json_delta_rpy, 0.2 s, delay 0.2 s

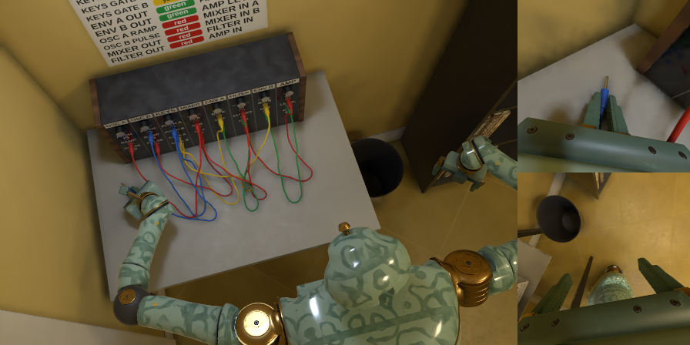R 414 -435 802, 0 -1 -100, -66 -75 1, 110. L 620 545 815, 61 47 -64, 61 -79 0, 12. Base. Camera 34 194 2227, 36 -3 -93, -23 -97 -6

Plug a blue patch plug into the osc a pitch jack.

{"left": {"position": {"x": -9.9, "y": -6.9, "z": 13.5}, "grip": 0.00}}
